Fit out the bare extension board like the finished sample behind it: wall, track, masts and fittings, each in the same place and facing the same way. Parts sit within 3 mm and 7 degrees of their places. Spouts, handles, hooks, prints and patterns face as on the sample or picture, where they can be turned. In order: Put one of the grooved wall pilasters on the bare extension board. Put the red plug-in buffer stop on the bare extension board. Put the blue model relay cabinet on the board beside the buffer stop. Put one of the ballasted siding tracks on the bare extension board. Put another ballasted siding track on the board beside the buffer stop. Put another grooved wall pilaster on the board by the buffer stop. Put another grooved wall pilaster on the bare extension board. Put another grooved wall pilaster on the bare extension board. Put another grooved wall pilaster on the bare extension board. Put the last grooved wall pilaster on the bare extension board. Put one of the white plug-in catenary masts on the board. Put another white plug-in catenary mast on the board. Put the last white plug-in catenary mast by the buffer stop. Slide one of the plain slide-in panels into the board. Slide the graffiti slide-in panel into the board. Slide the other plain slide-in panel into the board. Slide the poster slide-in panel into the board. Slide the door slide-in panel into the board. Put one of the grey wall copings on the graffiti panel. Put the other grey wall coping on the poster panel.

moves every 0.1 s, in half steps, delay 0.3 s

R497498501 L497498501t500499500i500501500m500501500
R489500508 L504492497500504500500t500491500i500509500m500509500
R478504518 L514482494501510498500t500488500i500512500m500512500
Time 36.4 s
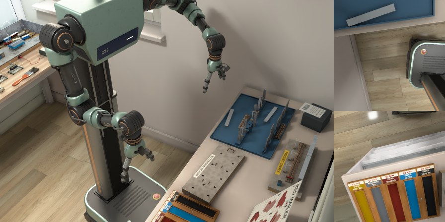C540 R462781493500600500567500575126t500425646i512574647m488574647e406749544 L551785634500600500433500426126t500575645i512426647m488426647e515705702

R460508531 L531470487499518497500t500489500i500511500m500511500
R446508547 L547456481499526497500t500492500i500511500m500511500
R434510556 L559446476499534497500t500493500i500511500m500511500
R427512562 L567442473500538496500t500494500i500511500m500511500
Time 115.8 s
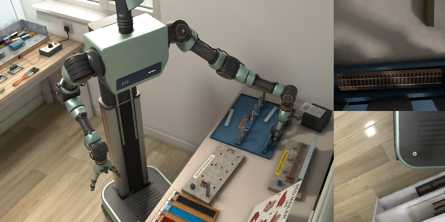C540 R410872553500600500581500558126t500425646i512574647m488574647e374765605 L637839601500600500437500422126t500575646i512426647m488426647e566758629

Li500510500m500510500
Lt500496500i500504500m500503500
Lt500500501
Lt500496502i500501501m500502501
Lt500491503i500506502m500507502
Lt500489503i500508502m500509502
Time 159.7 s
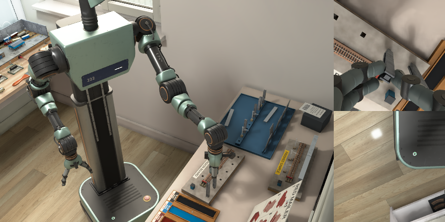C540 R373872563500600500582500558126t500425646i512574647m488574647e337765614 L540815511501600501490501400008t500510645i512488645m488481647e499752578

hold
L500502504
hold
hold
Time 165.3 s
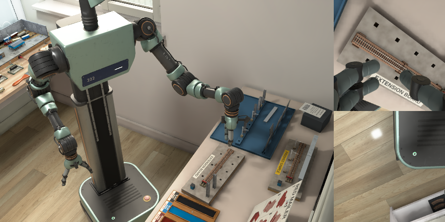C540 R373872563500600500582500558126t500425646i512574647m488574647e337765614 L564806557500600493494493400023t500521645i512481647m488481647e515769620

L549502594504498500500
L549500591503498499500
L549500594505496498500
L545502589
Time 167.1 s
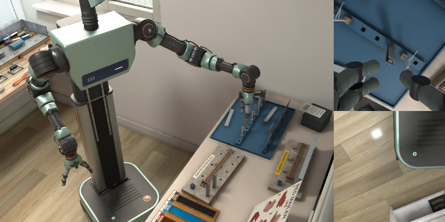C540 R373872563500600500582500558126t500425646i512574647m488574647e337765614 L587808601501600501498501400023t500521645i512481647m488481647e529756654

hold
L498512499500502500500
L498528499500504500500
L496540498
L497542501
L497536501
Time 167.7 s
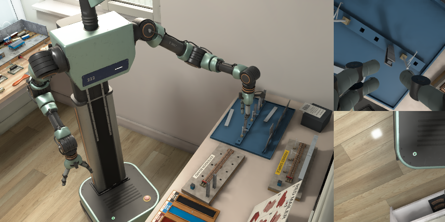C540 R373872563500600500582500558126t500425646i512574647m488574647e337765614 L588810601500600501497501400023t500521645i512481647m488481647e528756653

L497524501
L498512499
hold
hold
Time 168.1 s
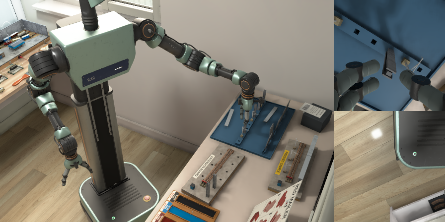C540 R373872563500600500582500558126t500425646i512574647m488574647e337765614 L587819601500600501496501400023t500521645i512481647m488481647e526760650

L497496501
Lt500497501i500503501
Lt500494499i500507498
Lt500493499
Lt500492498i500507498
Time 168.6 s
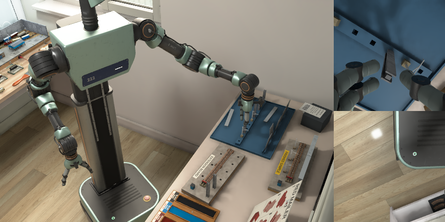C540 R373872563500600500582500558126t500425646i512574647m488574647e337765614 L587820600500600501496501400023t500521645i512481647m488481647e526760650

Lt500493499i500506498
Lt500493498i500506497
Lt500493498i500506497
Lt500493498
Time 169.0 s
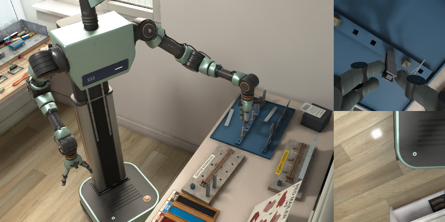C540 R373872563500600500582500558126t500425646i512574647m488574647e337765614 L587820601500600501496501400011t500513644i512488645m488481647e526760650

Li500506498
Li500507498
Lt500495498
Li500508497
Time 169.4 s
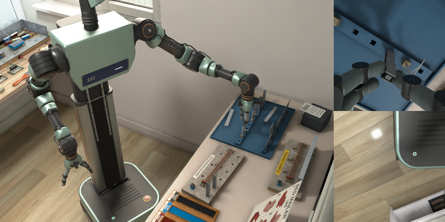C540 R373872563500600500582500558126t500425646i512574647m488574647e337765614 L587820601500600501496501400008t500510644i512488645m488481647e526760650

hold
L498496499
L498486499
L497472501
L497456501
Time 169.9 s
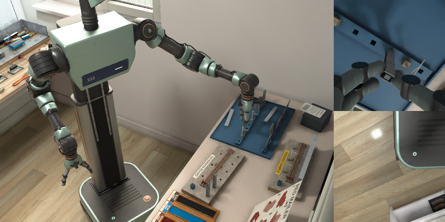C540 R373872563500600500582500558126t500425646i512574647m488574647e337765614 L587820601501600501496501400008t500509644i512488645m488481647e526760650

L497444501
L498426499
L494412495
L484416474
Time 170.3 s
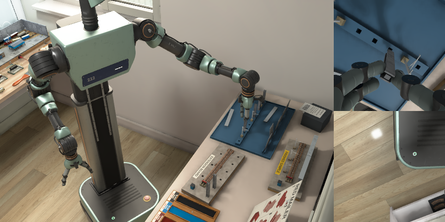C540 R373872563500600500582500558126t500425646i512574647m488574647e337765614 L587813601501600501496501400008t500509644i512488645m488481647e527758652

L471430450500502500500
L460464424500504500500
L453494410
L451512406500504500500
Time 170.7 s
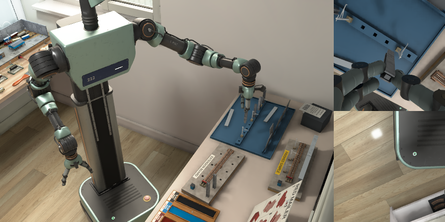C540 R373872563500600500582500558126t500425646i512574647m488574647e337765614 L585795595501600501496501400008t500509644i512488645m488481647e531754651

L451516409
L451520406500504500500
L451520409
L450520408500504500500
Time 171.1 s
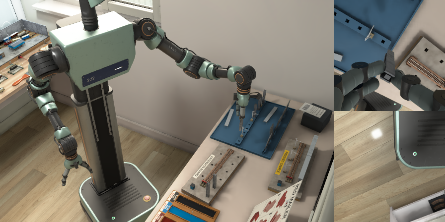C540 R373872563500600500582500558126t500425646i512574647m488574647e337765614 L575796576501600501493501400008t500509644i512488645m488481647e525762632

L451520409
L453520410500504500500
L451520409
L451518409499504497500
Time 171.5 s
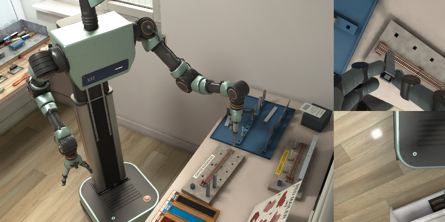C540 R373872563500600500582500558126t500425646i512574647m488574647e337765614 L566801558500600501491502400008t500509644i512488645m488481647e518766617

L451518409499504497500
L452518412
L459518421500502500500
L470518443
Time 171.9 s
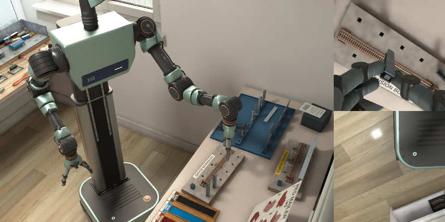C540 R373872563500600500582500558126t500425646i512574647m488574647e337765614 L556805538501600502488502401008t500509644i512488645m488481647e509765600

L483520467498502499500
L491522487
L496518498
L499510502
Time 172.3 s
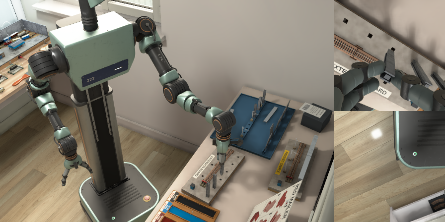C540 R373872563500600500582500558126t500425646i512574647m488574647e337765614 L548810523501600502486502401008t500509644i512488645m488481647e502759586

L499502502
hold
hold
hold
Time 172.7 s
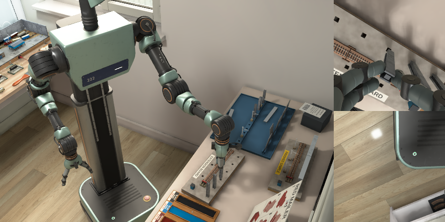C540 R373872563500600500582500558126t500425646i512574647m488574647e337765614 L548813522501600502486502401008t500509644i512488645m488481647e502759586

hold
L501498503
hold
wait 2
L498502504501502498500
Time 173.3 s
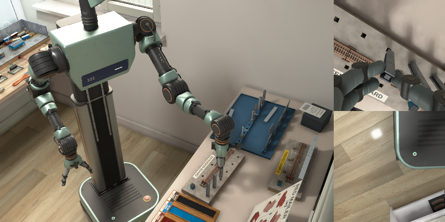C540 R373872563500600500582500558126t500425646i512574647m488574647e337765614 L548813522501600502486502401008t500509644i512488645m488481647e502759587

L496506504
L496506503503502499500
L497500501
hold
hold
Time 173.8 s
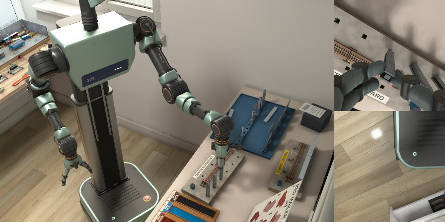C540 R373872563500600500582500558126t500425646i512574647m488574647e337765614 L548814523502600502485502401008t500509644i512488645m488481647e501759586

hold
L499500502
L501504503
L501504503
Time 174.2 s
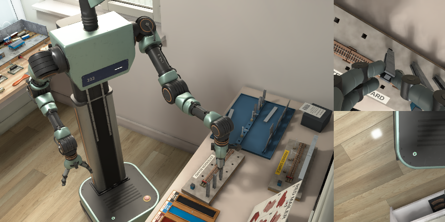C540 R373872563500600500582500558126t500425646i512574647m488574647e337765614 L548815522502600503485503401008t500509644i512488645m488481647e501759586

L499504502
L497506501
L497506501
L499506502
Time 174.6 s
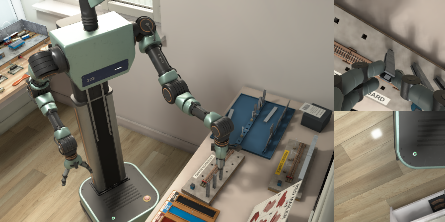C540 R373872563500600500582500558126t500425646i512574647m488574647e337765614 L548815523502600503485503401008t500509644i512488645m488481647e502759586

hold
hold
hold
Lt500503499i500497499
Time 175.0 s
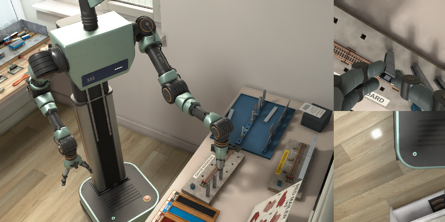C540 R373872563500600500582500558126t500425646i512574647m488574647e337765614 L548816522502600503485503401008t500509644i512488645m488481647e501759586

hold
Lt500503499
Lt500504499i500497499
Lt500505500i500496500
Lt500507502i500495502
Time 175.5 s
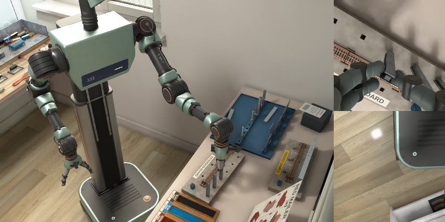C540 R373872563500600500582500558126t500425646i512574647m488574647e337765614 L548817522502600503485503401011t500511644i512486644m488481647e501759586

Lt500506502i500498501
Li500499501
Lt500502501i500500501
hold
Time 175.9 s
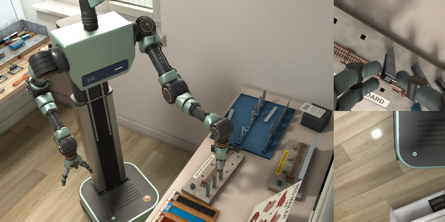C540 R373872563500600500582500558126t500425646i512574647m488574647e337765614 L548817522502600503485503401018t500516644i512482644m488481647e501759586

hold
L499482502t500499500i500499501m500502500
L498468504498500499500i500500501m500501500
L502458510493500501500
L505460518489500504500m500499500
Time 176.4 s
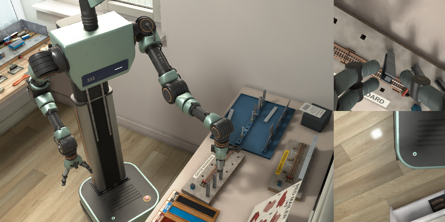C540 R373872563500600500582500558126t500425646i512574647m488574647e337765614 L548817523502600503485503401023t500521645i512481646m488481647e501759586

L510474525484500505500
L513494529479500505500
L508510524482500505500
L504516515
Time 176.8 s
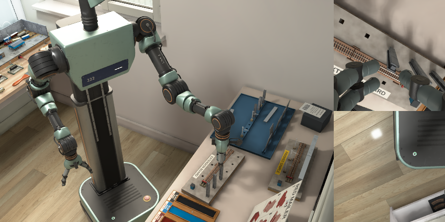C540 R373872563500600500582500558126t500425646i512574647m488574647e337765614 L549809524501600497485497401021t500520645i512481647m488481647e502761589

L500516504497500501500
L497516501
L497514501
L498518504t500501501
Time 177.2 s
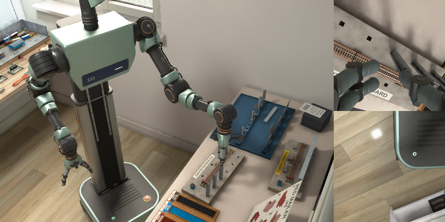C540 R373872563500600500582500558126t500425646i512574647m488574647e337765614 L550811528498599487485487402022t500520645i512481647m488481647e504767598

L500520504
L500522504
hold
Lt500502501
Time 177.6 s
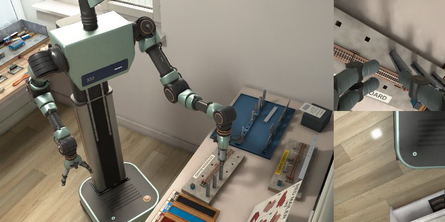C540 R373872563500600500582500558126t500425646i512574647m488574647e337765614 L550813528498599486485486402021t500519645i512481647m488481647e504767598

L498508504
L498496504t500503501
L499480502
L499462502t500502501
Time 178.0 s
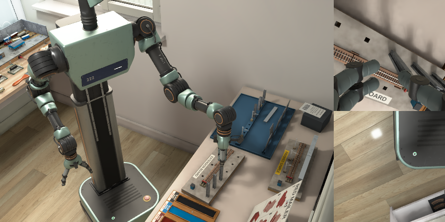C540 R372872563500600500582500558126t500425646i512574647m488574647e337765614 L550813528498599486485485402021t500519645i512481647m488481647e504767599

L497454501t500499500
L496462503
L499476502
hold
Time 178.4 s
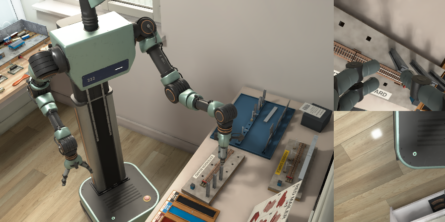C540 R373872563500600500582500558126t500425646i512574647m488574647e337765614 L551809528498599487485487402024t500522646i512481647m488481647e504767598

hold
hold
B500501501
B501509508
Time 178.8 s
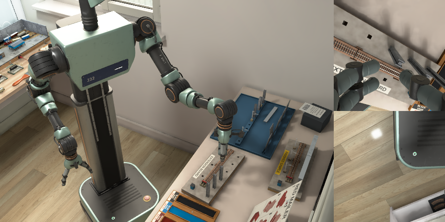C540 R373872563500600500582500558126t500425646i512574647m488574647e337765614 L550805528498599487485487402022t500520646i512481647m488481647e505766597

B503524520
B505540533
B506546538
L511504510 B506545538
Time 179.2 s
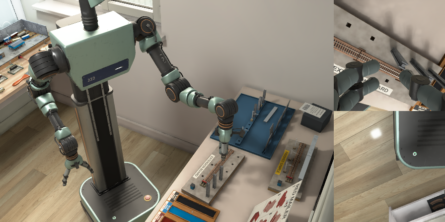C540 R375873563500600500581500559126t500425646i512574647m488574647e338765614 L553804531499599487487487402022t500520646i512481647m488481647e506766599

B505535529
B503519516
hold
hold
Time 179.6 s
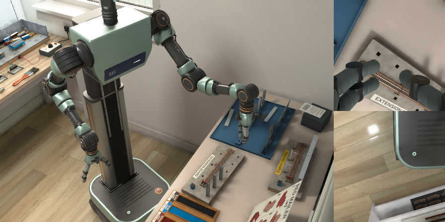C540 R400872570499600500574501567126t500425646i512574647m488574647e355765616 L581806558499599487498487401022t500520646i512481647m488481647e523766618

hold
hold
hold
hold
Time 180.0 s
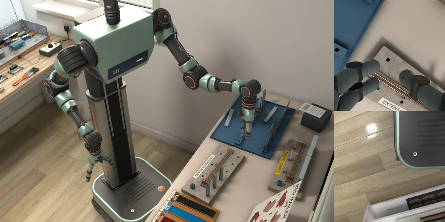C540 R400873570500600500573500569126t500425646i512574647m488574647e358765616 L580804560500599487499487401022t500520646i512481647m488481647e527766622

hold
hold
hold
L503498517
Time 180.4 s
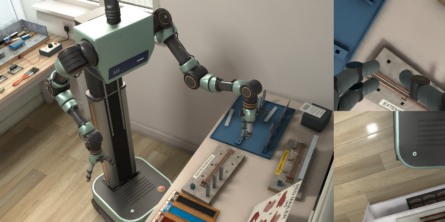C540 R402872570499600500573500569126t500425646i512574647m488574647e359765616 L583805561500599487499487401022t500520646i512481647m488481647e527766623

L511500537502500501500
L521502562504500500500
L525502580504500500500
L528502592504500500500
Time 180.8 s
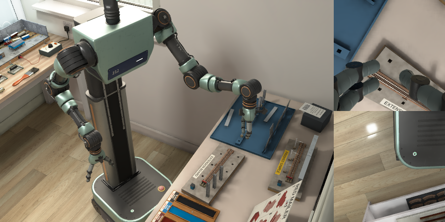C540 R401872570500600500573500569126t500425646i512574647m488574647e359765616 L583805563500599487499487401022t500520646i512481647m488481647e527766624

L531502600505500498500
L532502603507500499500
L532502601506500501500
L532504598506500501500
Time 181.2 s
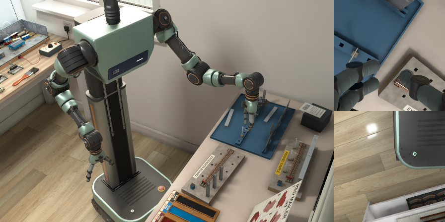C540 R401872570500600500573500569126t500425646i512574647m488574647e359765616 L589806583501600491499491400022t500520646i512481647m488481647e533769640

L532502601507500499500
L531502600507500499500
L531502600
L529502595504500500500
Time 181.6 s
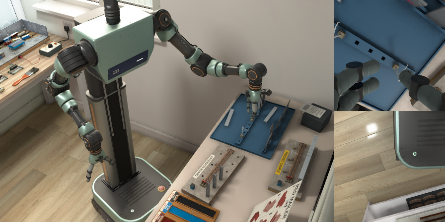C540 R401872570500600500573500569126t500425646i512574647m488574647e359765616 L596807602500600495499495400022t500520646i512481647m488481647e537768653

L526502587507500499500
L519500565
L513500542
L505498521
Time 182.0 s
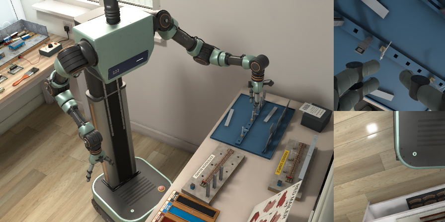C540 R401872570500600500573500569126t500425646i512574647m488574647e359765616 L603808622501600499499499400022t500520646i512481647m488481647e541763670

hold
hold
hold
hold
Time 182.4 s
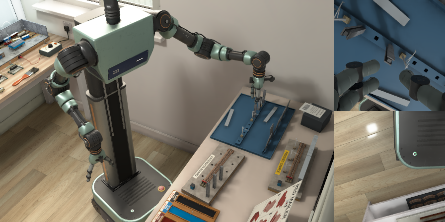C540 R401872570500600500573500569126t500425646i512574647m488574647e359765616 L605808631501600501499501400022t500520646i512481647m488481647e542759677

hold
L496498498
hold
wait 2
L497512501
